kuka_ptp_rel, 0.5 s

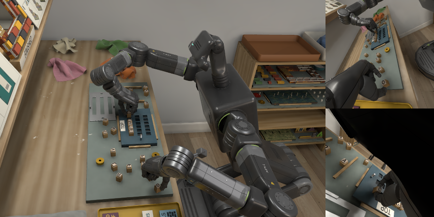R joints 120 18 -88 78 135 -112 -108, 470 -63 56, 0 0 -100, -100 2 0, 5, tips 15 33 124, 16 61 125, 7 45 63, -10 42 56, -22 41 51. L joints 112 89 -72 116 123 -80 -38, 410 333 61, 0 0 -100, -37 93 0, 18, tips 15 -23 124, 15 -70 125, 6 -43 74, -10 -40 66, -22 -39 59. Torso joints 94. Base. Camera 592 1049 894, -19 -79 -58, -98 18 8

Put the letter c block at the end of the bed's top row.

R: PTP_REL {A1 -0.41, A2 0.27, A3 -0.06, A4 0.61, A5 -0.66, A6 0.78, A7 0.32}
R: GRIP(0.0)
L: GRIP(18.3)
